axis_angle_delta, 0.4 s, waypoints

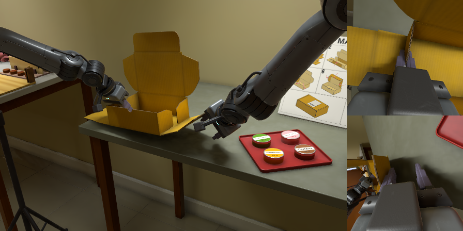R 338 -156 58, 54 58 -62, -12 -67 -73, 52. L 395 197 33, 54 -19 -82, -17 -98 12, 6. Base. Camera -557 -537 532, 79 45 -41, 48 -88 -5

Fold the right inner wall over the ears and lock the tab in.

right position: 0.7 3.6 1.4; rotation: 0.93 0.10 0.34 7.5; gripper: 6.0
left position: 0.0 -0.3 -1.5; rotation: 0.99 -0.16 -0.01 6.1; gripper: 0.0
base: 0.0 0.1 0.0
